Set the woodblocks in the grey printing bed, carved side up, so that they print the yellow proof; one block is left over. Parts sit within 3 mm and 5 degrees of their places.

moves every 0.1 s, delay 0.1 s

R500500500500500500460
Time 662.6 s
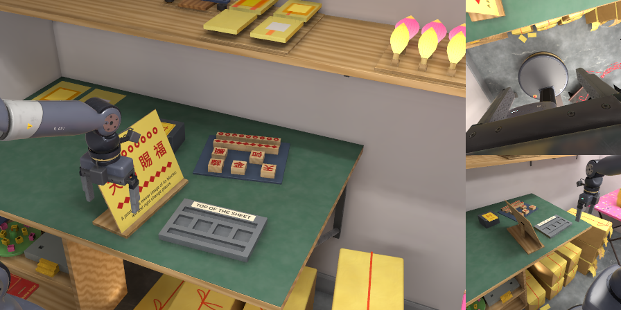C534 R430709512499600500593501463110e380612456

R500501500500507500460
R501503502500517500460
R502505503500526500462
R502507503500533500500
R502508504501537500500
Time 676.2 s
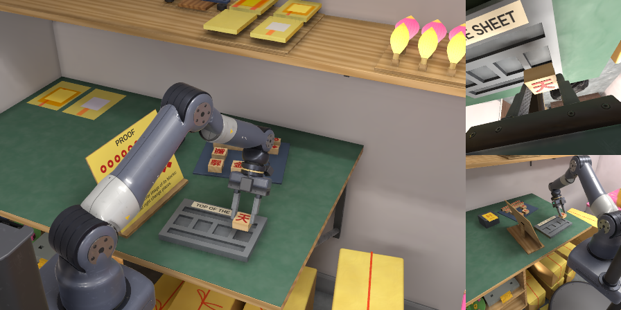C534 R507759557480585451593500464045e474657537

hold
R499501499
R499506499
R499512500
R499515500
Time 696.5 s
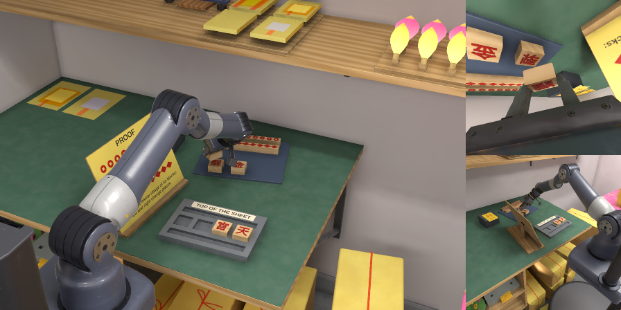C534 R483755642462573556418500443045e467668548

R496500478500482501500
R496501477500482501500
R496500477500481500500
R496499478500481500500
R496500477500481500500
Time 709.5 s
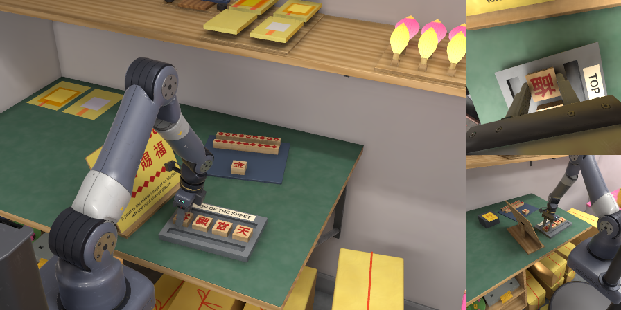C534 R464771575477597509536500593045e456640535

R500501499500500500510
R500501499500500500509
hold
hold
R500497499
R500490499
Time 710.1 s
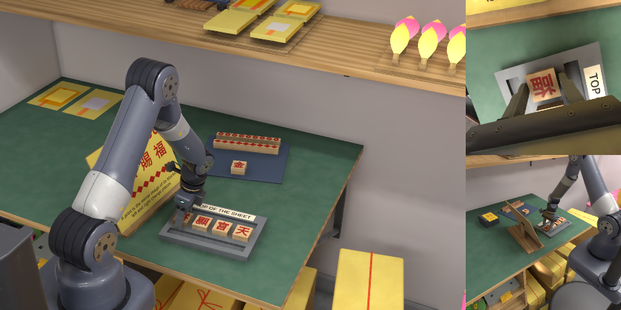C534 R464772575477597509536500593054e456641535

R500480498500501500500
R503468492499506499500
R507459485499512498481
R512459473499518497500
R516463464498523497500
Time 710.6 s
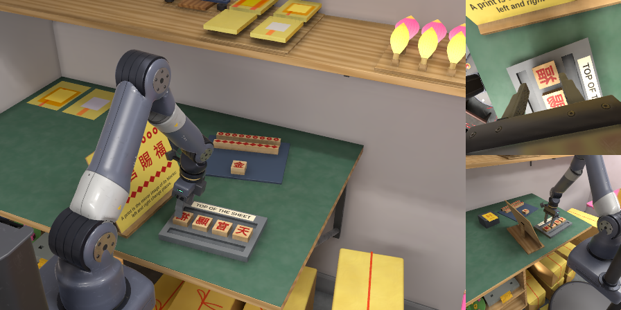C534 R465759572480597510545500590053e452631526

R518467460497525497500
R519468457497526496500
R519469455496526497500
R519470455496525497500
R519471455496525497500
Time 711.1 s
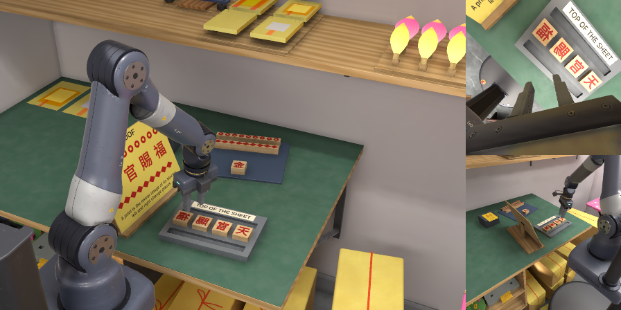C534 R474740551491599512580500560035e444618503

R519471454495526498500
R519471455495526499500
R519471456495525499500
R519470454495526499500
R518472456495525500500
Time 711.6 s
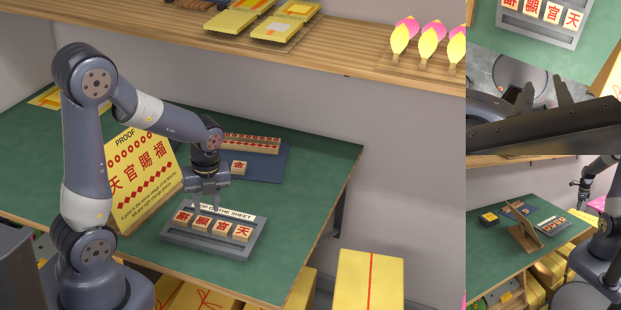C534 R485724526499600507599500516035e432612485

R516476463495521500500
R512482472496516500500
R507490485
R503496495499503500500
R500500500
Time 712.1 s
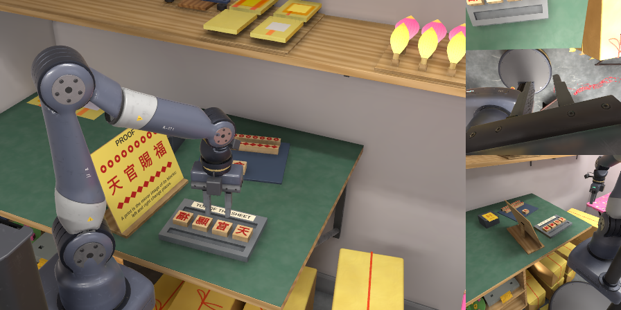C534 R491713509500600501599500483035e425612479

hold
hold
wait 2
R501501501
hold
hold
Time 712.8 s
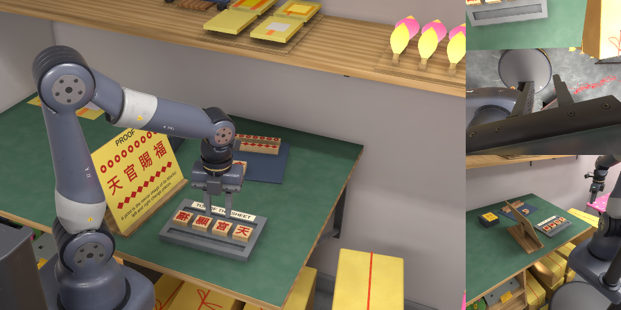C534 R491714510500600500598500482035e425612479

hold
B500502500
B500507500
B500514500
B500521500
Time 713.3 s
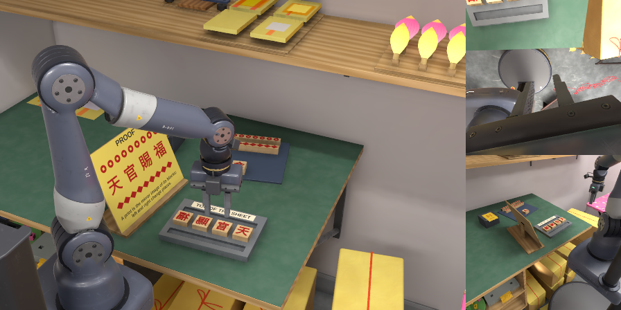C534 R490714510500600500598500482035e425612480

B500528500
B500535500
B501540500
B501546500
B501551500
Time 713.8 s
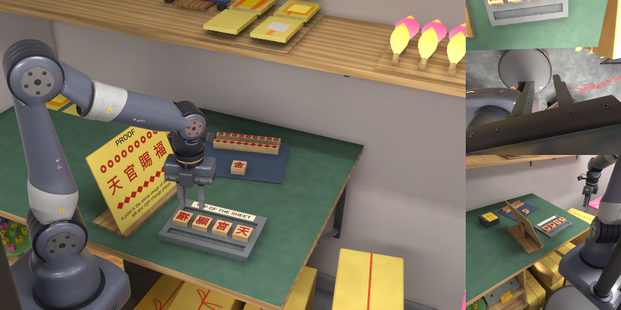C534 R471714519500600500598500482035e405612489

B500557500
B500561500
B501565500
B501569500
B501570500
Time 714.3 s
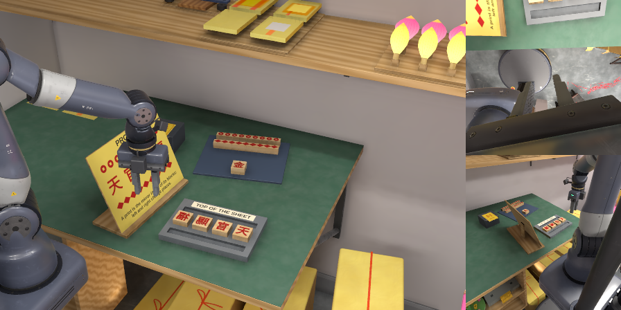C534 R444714532500600500598500482035e382612501

B501570500
B501572500
B500572500
B500573500
B501571500
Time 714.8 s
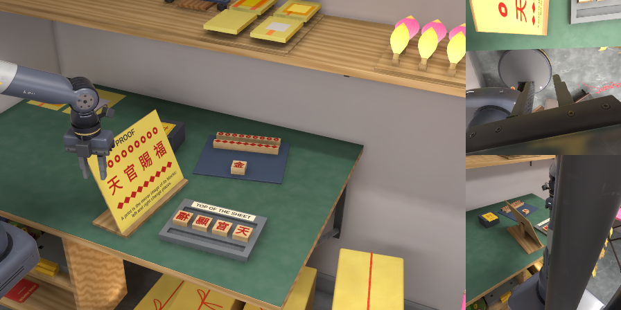C534 R409714549500600500598500482035e347612517

B501568500
B501566500
B501560500
B501556500
B500551500
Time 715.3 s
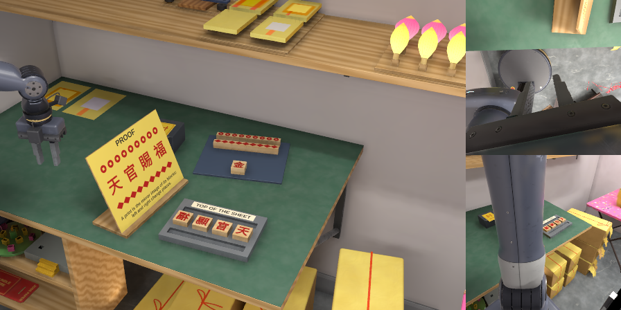C534 R374714566500600500598500482035e308612536

B500546500
B500540500
B501535500
B501529500
B500520500
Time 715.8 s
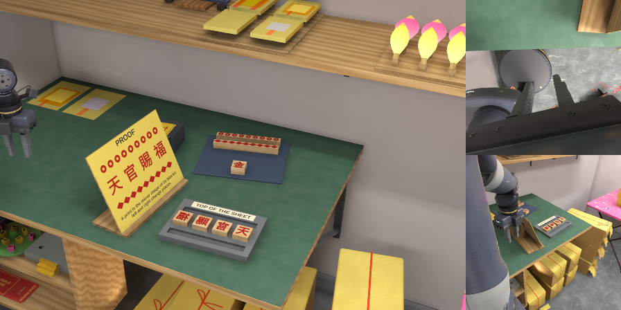C534 R356714575500600500598500482035e292612544

B500514500
hold
hold
hold
hold
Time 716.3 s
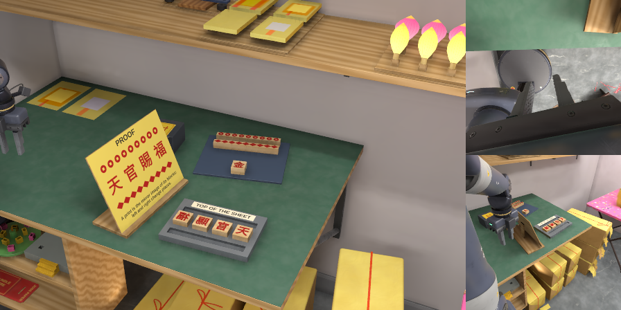C534 R352714577500600500598500482035e286612547

hold
B501500500
B506500500
B516501500
B526501499
B536501499
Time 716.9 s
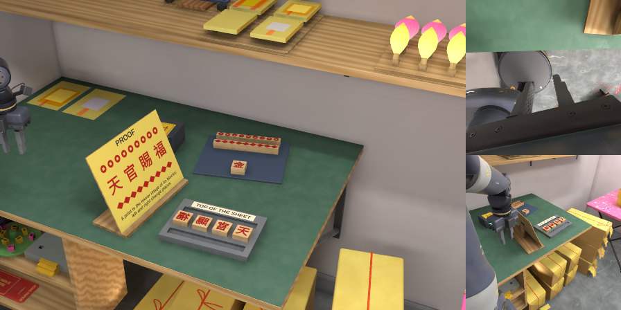C534 R353713579500600500598500482035e287612549

B543502499
B551502499
B557502499
B561503499
B565503499
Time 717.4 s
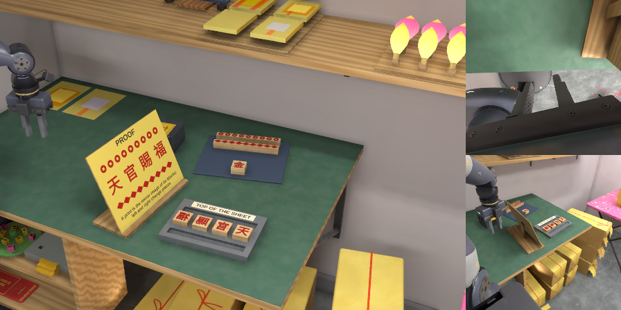C534 R364714605500600500598500482035e299612579

B568503498
B568502498
B567502498
B564503499
B561503499
